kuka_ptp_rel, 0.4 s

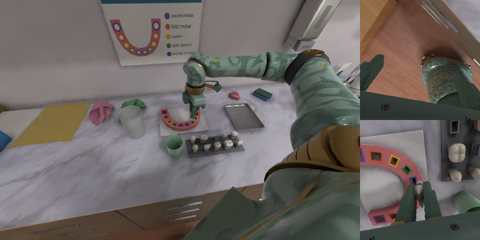R joints 104 69 -99 110 -122 101 -58, 461 -358 113, 0 0 -100, -93 38 0, 12. L joints 62 71 -62 121 109 -107 82, 407 336 56, 0 0 -100, 0 -100 0, 110. Torso joints 271. Base. Head -38 45. Camera 159 -50 508, 56 -43 -71, -61 -79 0

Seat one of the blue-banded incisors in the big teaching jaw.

R: PTP_REL {A1 -0.29, A2 -3.63, A3 0.20, A4 -4.48, A5 1.02, A6 -0.20, A7 -2.53}
R: GRIP(0.0)
